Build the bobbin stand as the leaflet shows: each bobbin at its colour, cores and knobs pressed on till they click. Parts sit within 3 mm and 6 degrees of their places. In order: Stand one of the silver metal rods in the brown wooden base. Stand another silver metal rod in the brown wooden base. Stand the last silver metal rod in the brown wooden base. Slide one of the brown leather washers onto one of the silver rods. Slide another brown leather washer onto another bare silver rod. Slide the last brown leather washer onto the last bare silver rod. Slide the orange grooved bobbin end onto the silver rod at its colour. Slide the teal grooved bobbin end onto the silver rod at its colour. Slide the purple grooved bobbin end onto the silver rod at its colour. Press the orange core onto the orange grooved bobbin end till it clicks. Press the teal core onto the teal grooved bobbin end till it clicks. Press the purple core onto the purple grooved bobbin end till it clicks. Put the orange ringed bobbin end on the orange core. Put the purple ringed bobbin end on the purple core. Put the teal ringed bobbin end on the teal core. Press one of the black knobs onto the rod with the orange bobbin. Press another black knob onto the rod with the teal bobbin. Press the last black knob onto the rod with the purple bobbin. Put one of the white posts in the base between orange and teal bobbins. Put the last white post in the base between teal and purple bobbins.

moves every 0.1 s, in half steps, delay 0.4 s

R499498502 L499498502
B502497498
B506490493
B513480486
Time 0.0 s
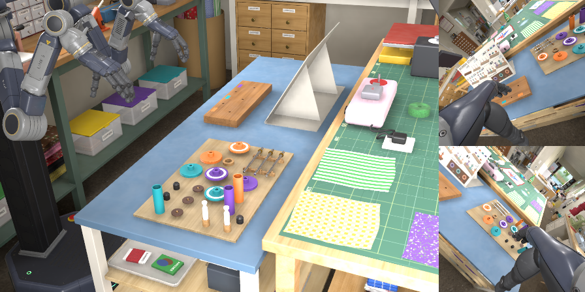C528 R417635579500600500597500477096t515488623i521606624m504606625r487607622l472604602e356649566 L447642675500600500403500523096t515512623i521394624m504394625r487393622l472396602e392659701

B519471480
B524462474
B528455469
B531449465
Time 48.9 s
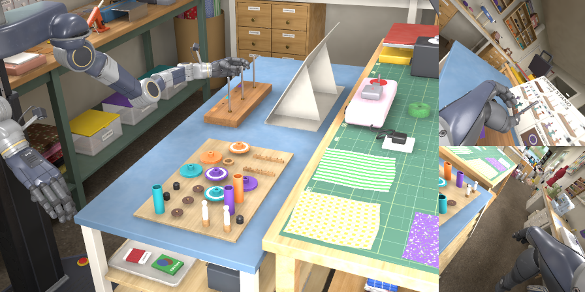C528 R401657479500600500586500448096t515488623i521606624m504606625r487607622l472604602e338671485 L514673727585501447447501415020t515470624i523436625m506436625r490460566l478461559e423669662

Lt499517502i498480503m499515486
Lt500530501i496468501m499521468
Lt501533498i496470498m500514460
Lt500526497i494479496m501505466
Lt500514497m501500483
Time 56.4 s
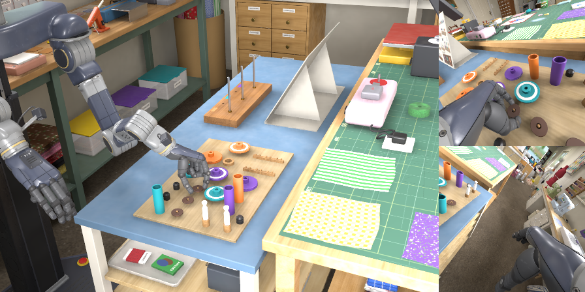C528 R401657479500600500586500448096t515488623i521606624m504606625r487607622l472604602e338671485 L475694548516594470412500453016t515475624i515433625m506456568r490460560l479460555e409686611

L500464502
L500474502
L498486502
hold
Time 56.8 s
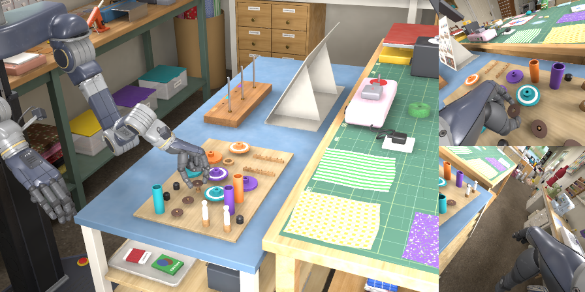C528 R401657479500600501586500448096t515488623i521606624m504606625r487607622l472604602e338671485 L475687548516594470412500453016t515475624i515433625m506456567r490459560l479459554e412684608

hold
hold
hold
hold
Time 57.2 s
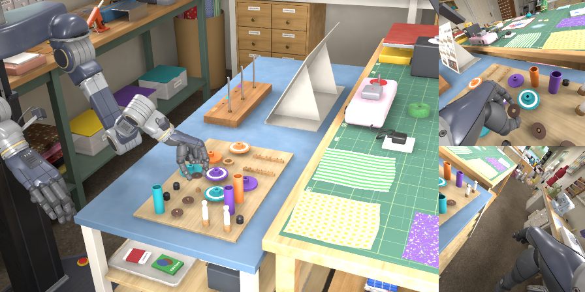C528 R401657479500600501586500448096t515488623i521606624m504606625r487607622l472604602e338671485 L475683548516594470412500453016t515475624i515433625m506456567r490459560l479459554e413683607

L502502504
L502502506
hold
hold
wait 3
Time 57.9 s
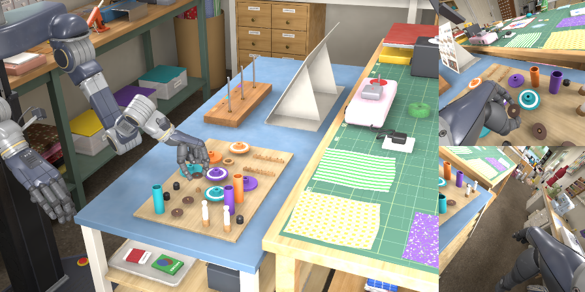C528 R401657479500600501586500448096t515488623i521606624m504606625r487607622l472604602e338671485 L475684549516594470412500453016t515475624i515433625m506456567r490459560l479459554e413683607

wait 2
Lt501495499
L500496508
L504486528
L509478555e507502522
L513474579
L518474595
L520472603i500505499
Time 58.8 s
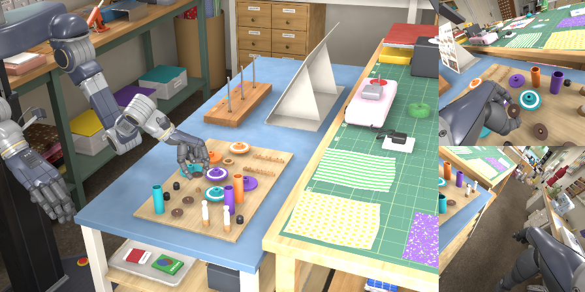C528 R401657479500600501586500448096t515488623i521606624m504606625r487607622l472604602e338671485 L476682553516594470412500453016t516475624i515433625m506456567r490459560l479459554e413683608

L518472605t501494499i501506499m500499499l500500499
L518472605t501492499i501507498m500499498r499499499
L520472603i501509498m500499498r499499498l500499498
L520470603t500490498i501510497m500500497
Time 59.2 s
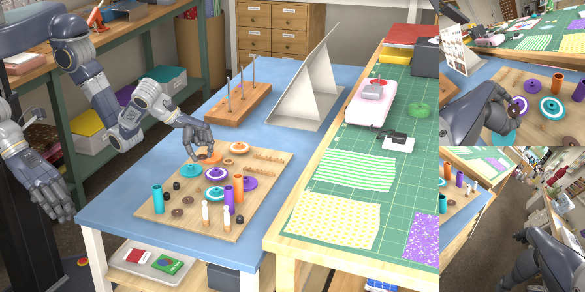C528 R401657479500600501586500448096t515488623i521606624m504606625r487607622l472604602e338671485 L480677570516594469412500453016t516475624i515433625m506456567r490459560l479459554e413685616

L520470603t500489497i501510497m500500498r500499498l500499498
L518472605t500491498i501508498m500500498r500499498
L518472605t500490498i501509498e524488533
L520470603t500489498i501510498e530484536
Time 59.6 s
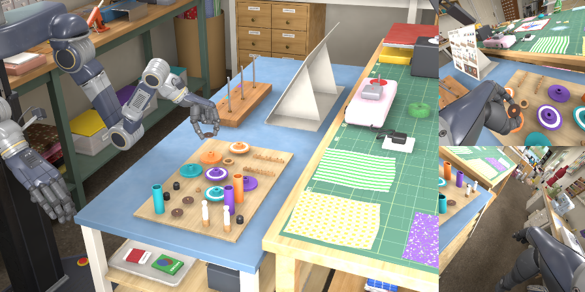C528 R401657479500600501586500448096t515488623i521606624m504606625r487607622l472604602e338671485 L485670596516594469412500453015t516475624i515434625m506455564r490458558l478458552e413686622

L520472603500498502500t500491498i501509498e530480534
L518472603t501490498i502510498
L518470603t500492498
L518470603t500491498
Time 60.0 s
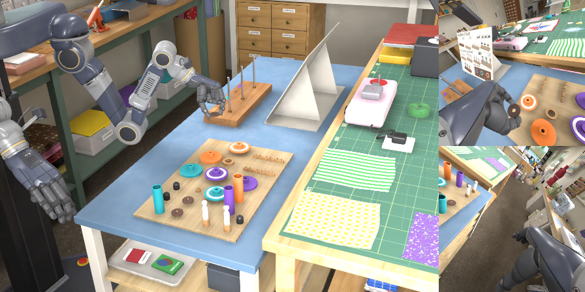C528 R401657479500600500586500448096t515488623i521606624m504606625r487607622l472604602e338671485 L489664618516594469412500453015t516474624i515433625m506455563r490457556l478458551e418684629

L518472603t500490498i501511497
L518472603
L518472601
L516474599t501489497
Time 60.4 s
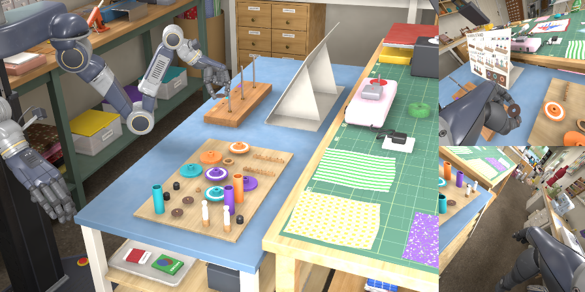C528 R401657479500600500586500448096t515488623i521606624m504606625r487607622l472604602e338671486 L493658641515594469412499453015t516475624i516433625m506455563r490457556l478458551e425678636

L513484585
L509508555
L505522524
L500516506t500491498i501508498
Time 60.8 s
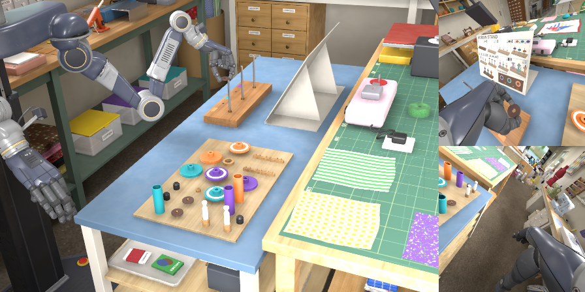C528 R401657479500600500586500448096t515488623i521606624m504606625r487607622l472604602e338671486 L497653663515594469412499453015t516475624i515434625m506455563r490457556l478458551e431671646

Lt500495499i501505499
Lt500496499i501504499m500500501r500500501l501501501
Lm500500503r500501502l501501502
hold
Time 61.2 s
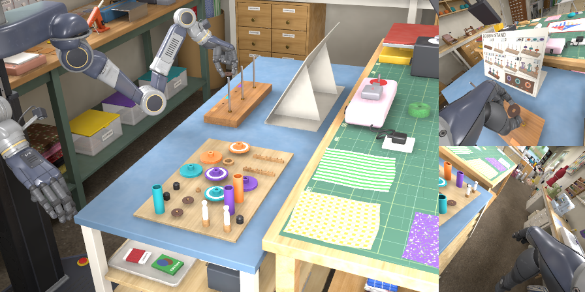C528 R401657479500600500586500448096t515488623i521606624m504606625r487607622l472604602e338671485 L499656668515594469412499453015t516475624i515433625m506455563r490457556l478458551e430670649

Lr500500502
L496498498
hold
hold
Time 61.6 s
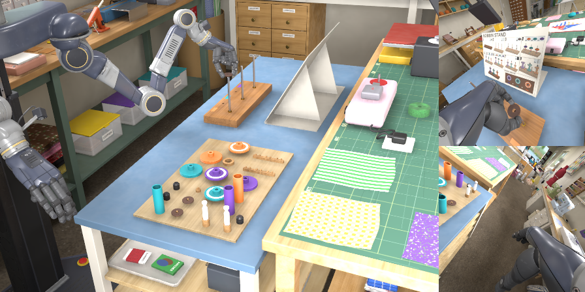C528 R401657479500600500586500448096t515488623i521606624m504606625r487607622l472604602e338671485 L499656668515594470412499452016t516475624i515433625m506455565r490458558l479459553e430671649

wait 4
Lt499496499m500501501r500501500l500501501
hold
hold
L498504498
L498512496
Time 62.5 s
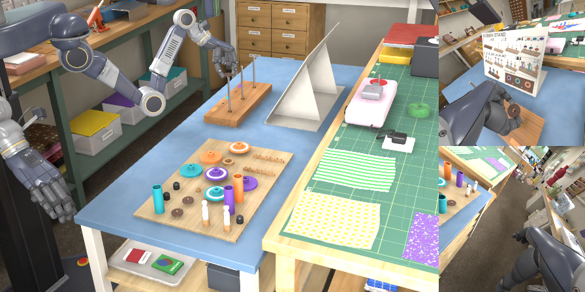C528 R401657479500600500586500448096t515488623i521606624m504606625r487607622l472604602e338671485 L498656668515594470412499452016t516475624i515433625m506455566r490458559l479459553e430671648

L498518496
L498526498
L498542500t501495499
L498564502
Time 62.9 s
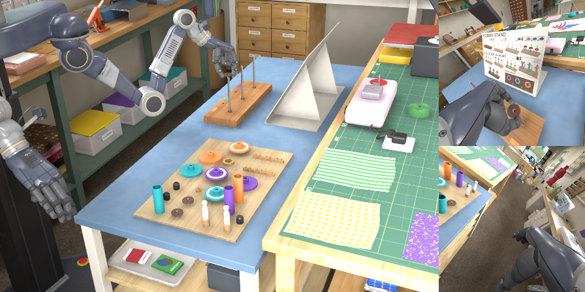C528 R401657479500600500586500448096t515488623i521606624m504606625r487607622l472604602e338671485 L499657667515594470412499452016t515475624i515433625m506456566r490459559l478460554e429671648

L498584502
L498594500
L496584500
L496568500
